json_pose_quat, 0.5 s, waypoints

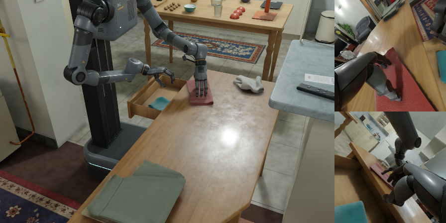R 348 15 771, 55 7 -84, 75 41 52, 38, tips 17 19 124, 26 74 125, 6 74 125, -15 74 121. L 520 47 742, 1 -1 -100, -42 91 -1, 88, tips 17 6 124, 28 -99 125, 6 -99 124, -17 -99 121. Base. Camera 946 -1441 1657, -32 76 -57, 93 37 -1
{"right": {"position": [0.348, 0.015, 0.771], "rotation": [0.223, 0.510, 0.811, 0.181], "gripper": 0.038, "thumb": [0.017, 0.019, 0.124], "index": [0.026, 0.074, 0.125], "middle": [0.006, 0.074, 0.125], "ring": [-0.015, 0.074, 0.121]}, "left": {"position": [0.520, 0.047, 0.742], "rotation": [0.002, -0.216, 0.976, -0.006], "gripper": 0.088, "thumb": [0.017, 0.006, 0.124], "index": [0.028, -0.099, 0.125], "middle": [0.006, -0.099, 0.124], "ring": [-0.017, -0.099, 0.121]}, "base": [0.000, 0.000, 0.000]}

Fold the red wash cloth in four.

{"right": {"middle": [0.006, 0.075, 0.125]}, "left": {"position": [0.521, 0.050, 0.740], "rotation": [0.003, -0.301, 0.954, -0.004], "thumb": [0.017, 0.005, 0.123], "index": [0.029, -0.099, 0.125], "ring": [-0.018, -0.099, 0.121]}}
